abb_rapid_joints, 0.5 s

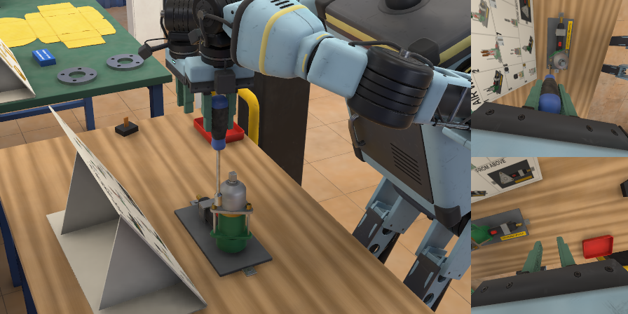R joints 114 58 -84 116 95 -97 59, 434 -274 211, 0 0 -100, -1 -100 0, 30. L joints 132 14 -90 82 109 -96 -30, 492 21 319, 1 -2 -100, -98 18 -1, 29. Torso joints 449. Base. Camera 924 925 849, -39 -76 -51, -89 45 2
T_ROB_R: MoveAbsJ [114.4,58.1,-83.9,116.5,95.1,-97.1,59.2], vmax, fine, tool0;
T_ROB_R: g_MoveTo 29.7;
T_ROB_L: MoveAbsJ [131.5,13.5,-90.0,82.5,108.7,-96.0,-30.4], vmax, fine, tool0;
T_ROB_L: g_MoveTo 29.0;
Set_torso [449.4];
Set_base [0.0,0.0,0.0];

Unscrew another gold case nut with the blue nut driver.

T_ROB_R: MoveAbsJ [114.8,58.1,-84.4,116.5,95.3,-96.9,59.2], vmax, fine, tool0;
T_ROB_L: MoveAbsJ [126.9,10.8,-84.1,81.2,104.2,-99.8,-94.4], vmax, fine, tool0;
T_ROB_L: g_MoveTo 0.0;
